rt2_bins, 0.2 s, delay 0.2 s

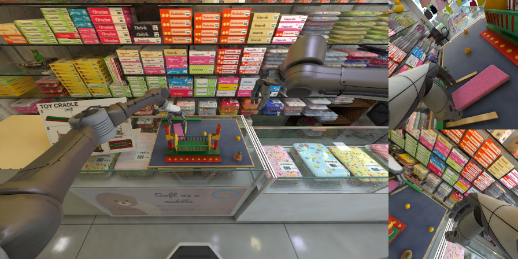R 616 -268 1181, -1 0 -100, 100 0 -1, 33, tips 15 26 134, 26 75 136, 6 75 135, -11 44 71. L 801 115 922, 5 1 -100, -25 97 0, 63, tips 12 -11 134, 26 -91 135, 7 -91 135, -11 -44 71. Base. Head 0 43. Camera 140 -1 1479, 73 0 -68, 0 -100 0

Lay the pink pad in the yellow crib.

0 128 128 128 128 128 128 174 128 128 128 128 128 128 128 128 128 128 128 128 128 128 122 128 128 128 99 128 128 128 128 128 128 128 128 128 128 128 128 128 128 128 128 128
